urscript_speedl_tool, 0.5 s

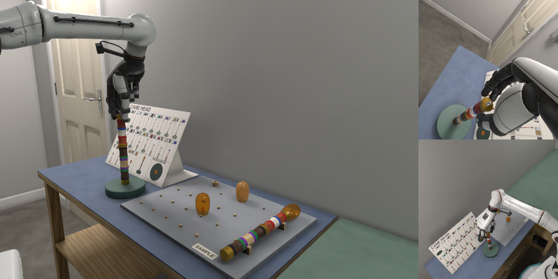R -295 153 972, -1 100 -1, -59 1 80, 38, tips 21 37 177, 34 96 178, 8 96 178, -14 57 94, -30 56 84. Base. Camera 429, 0 24 97, 100 0 0

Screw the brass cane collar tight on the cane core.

speedl(in_tool([-0.001, 0.000, 0.000, 0.00, 0.00, 0.02]), a=5)
rq_move(218)
set_thumb([0.000, 0.012, 0.000])
set_index([0.000, -0.015, 0.000])
set_middle([0.001, -0.016, 0.000])
set_ring([0.000, 0.000, 0.000])
set_little([0.000, 0.000, 0.000])
set_base([0.000, 0.000, 0.000])
